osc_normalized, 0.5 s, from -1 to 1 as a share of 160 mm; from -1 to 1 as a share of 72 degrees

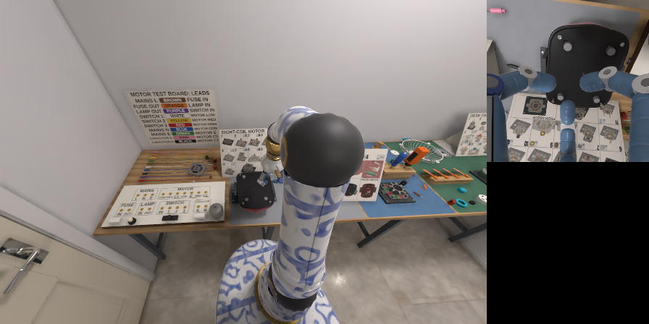R 415 -94 1055, 1 0 -100, 58 81 1, 30, tips 0 -23 133, 20 12 133, -20 11 132. Base. Head -15 45. Camera 18 130 1612, 68 -18 -71, -26 -97 0

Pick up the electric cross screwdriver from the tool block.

[-0.005, -0.001, 0.250, 0.000, 0.000, 0.000, 0.59, 0.000, 0.000, 0.000, 0.000, 0.000, 0.000, 0.000, 0.000, 0.000, 0.000, 0.000, 0.000, 0.000, 0.000]
